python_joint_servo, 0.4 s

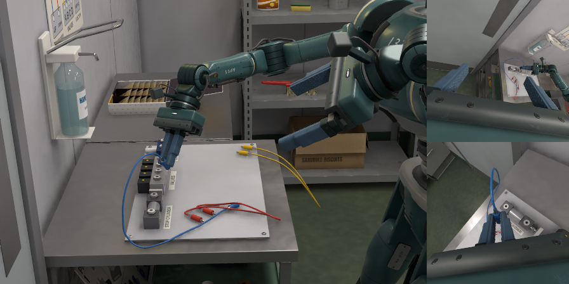R joints 68 30 -70 82 -103 57 -1, 598 -45 157, 34 54 -77, 75 -65 -12, 11. L joints 3 72 50 106 -75 90 10, 393 444 446, 73 -44 -53, -28 -89 37, 110. Torso joints 467. Base. Camera 554 1345 795, -4 -92 -39, -100 6 -3
right.servo_j([1.190, 0.515, -1.217, 1.424, -1.790, 0.993, -0.014])
right.gripper.move(0.011)
left.servo_j([0.061, 1.257, 0.870, 1.855, -1.312, 1.571, 0.182])
left.gripper.move(0.110)
torso.move(0.467)
base.move(0.000, 0.000, 0.000)

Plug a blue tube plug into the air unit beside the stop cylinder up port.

right.servo_j([0.940, 0.493, -1.111, 1.342, -1.703, 0.469, -0.457])
right.gripper.move(0.000)
